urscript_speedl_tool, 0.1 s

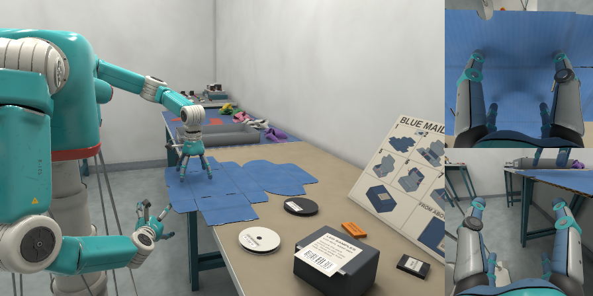R -217 502 848, 0 17 99, 71 70 -12, 126, tips 0 -73 123, 72 0 123, 0 72 123, -72 0 123. L -105 401 1008, -1 100 0, -87 -1 49, 126, tips 0 72 123, 73 0 123, 0 -69 125, -68 0 125. Base. Camera 1229, 0 29 96, 100 0 0

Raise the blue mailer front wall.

speedl(in_tool([0.016, 0.011, 0.011, 0.00, 0.00, 0.00]), a=5) # right
rq_move(0) # right
set_thumb([0.000, 0.000, 0.000]) # right
set_index([0.000, 0.000, 0.000]) # right
set_middle([0.000, 0.000, 0.000]) # right
set_ring([0.000, 0.000, 0.000]) # right
speedl(in_tool([-0.104, -0.182, 0.000, 0.00, 0.00, 0.00]), a=5) # left
rq_move(0) # left
set_thumb([0.000, 0.000, 0.000]) # left
set_index([0.000, 0.000, 0.000]) # left
set_middle([0.000, 0.000, 0.000]) # left
set_ring([-0.010, 0.000, -0.009]) # left
set_base([0.000, 0.000, 0.00])
